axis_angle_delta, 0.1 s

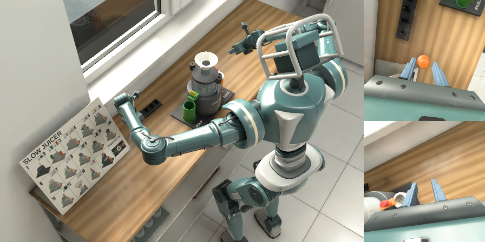R 542 -166 994, 64 5 -77, 9 -100 1, 36. L 445 450 921, 10 -25 -96, -94 -34 -1, 42. Base. Camera -565 865 2271, 53 -34 -78, -55 -84 0

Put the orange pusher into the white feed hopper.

right position: 0.0 0.0 0.0
left position: 0.0 0.3 -0.1; rotation: 0.99 -0.13 0.09 0.3
